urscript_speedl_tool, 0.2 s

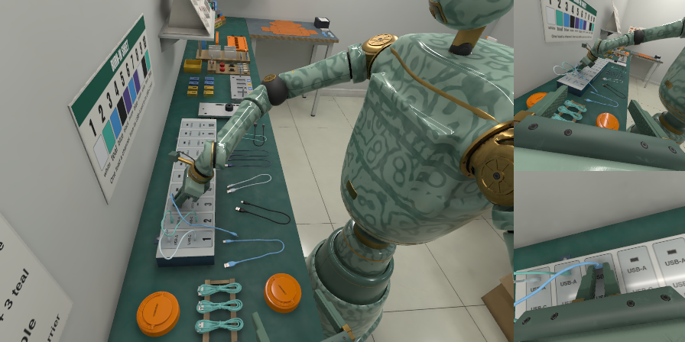R -184 649 572, -54 84 -7, -10 1 99, 15. L 98 489 199, -36 20 91, 93 1 37, 110. Base. Camera 717, 6 66 75, 100 -9 0

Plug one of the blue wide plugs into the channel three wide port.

speedl(in_tool([-0.006, 0.000, 0.013, 0.01, 0.01, 0.02]), a=5) # right
rq_move(255) # right
speedl(in_tool([0.000, 0.000, 0.000, 0.00, 0.00, 0.00]), a=5) # left
rq_move(0) # left
set_base([0.000, 0.000, 0.00])
